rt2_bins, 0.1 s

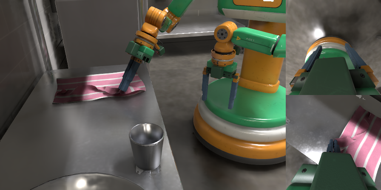R 435 -259 343, 55 -15 -82, -25 -97 0, 2. L 224 -40 266, 0 0 -100, 0 -100 0, 80. Camera 901 220 682, -66 -57 -49, -63 77 -4

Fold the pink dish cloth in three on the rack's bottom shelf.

0 122 124 133 128 126 131 243 128 128 128 128 128 128 0
